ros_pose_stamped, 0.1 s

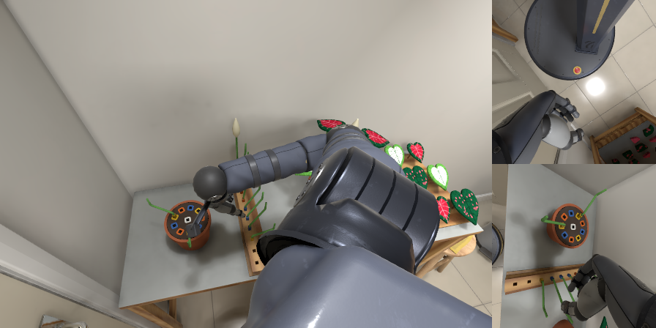R 322 -335 1024, -46 -38 -80, 87 -4 -48, 9, tips 15 13 124, 19 41 115, 5 34 96, -9 33 67, -20 34 63. L -96 308 594, -61 52 -59, -40 44 80, 21, tips 15 -29 124, 21 -64 125, 4 -65 125, -12 -65 122, -28 -67 109. Base. Head -56 49. Camera 94 -65 1636, 37 -55 -75, -83 -56 0
right_pose: {position: {x: 0.3216, y: -0.3354, z: 1.0239}, orientation: {x: -0.650, y: -0.691, z: 0.314, w: 0.039}}
right_gripper: {position: 0.0095}
right_thumb: {thumb_x: 0.0149, thumb_y: 0.0132, thumb_z: 0.1244}
right_index: {index_x: 0.0194, index_y: 0.0412, index_z: 0.1153}
right_middle: {middle_x: 0.0055, middle_y: 0.0342, middle_z: 0.0960}
right_ring: {ring_x: -0.0091, ring_y: 0.0329, ring_z: 0.0667}
right_little: {little_x: -0.0196, little_y: 0.0338, little_z: 0.0628}
left_pose: {position: {x: -0.0959, y: 0.3084, z: 0.5938}, orientation: {x: 0.344, y: -0.824, z: -0.402, w: 0.204}}
left_gripper: {position: 0.0208}
left_thumb: {thumb_x: 0.0149, thumb_y: -0.0286, thumb_z: 0.1244}
left_index: {index_x: 0.0209, index_y: -0.0644, index_z: 0.1254}
left_middle: {middle_x: 0.0041, middle_y: -0.0645, middle_z: 0.1250}
left_ring: {ring_x: -0.0124, ring_y: -0.0651, ring_z: 0.1217}
left_little: {little_x: -0.0277, little_y: -0.0673, little_z: 0.1093}
base: {forward: 0.0000, left: 0.0000, turn_left: 0.000}
head: {pan: -0.977, tilt: 0.849}

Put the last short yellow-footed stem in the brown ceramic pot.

right_pose: {position: {x: 0.3052, y: -0.3485, z: 1.0238}, orientation: {x: -0.736, y: -0.598, z: 0.308, w: 0.071}}
right_gripper: {position: 0.0090}
right_thumb: {thumb_x: 0.0151, thumb_y: 0.0136, thumb_z: 0.1247}
right_index: {index_x: 0.0194, index_y: 0.0415, index_z: 0.1154}
right_middle: {middle_x: 0.0055, middle_y: 0.0339, middle_z: 0.0958}
right_ring: {ring_x: -0.0097, ring_y: 0.0326, ring_z: 0.0670}
right_little: {little_x: -0.0186, little_y: 0.0340, little_z: 0.0627}
left_pose: {position: {x: -0.0959, y: 0.3083, z: 0.5938}, orientation: {x: 0.344, y: -0.824, z: -0.402, w: 0.204}}
left_gripper: {position: 0.0209}
left_thumb: {thumb_x: 0.0148, thumb_y: -0.0287, thumb_z: 0.1249}
left_index: {index_x: 0.0209, index_y: -0.0645, index_z: 0.1254}
left_middle: {middle_x: 0.0041, middle_y: -0.0648, middle_z: 0.1257}
left_little: {little_x: -0.0276, little_y: -0.0674, little_z: 0.1092}
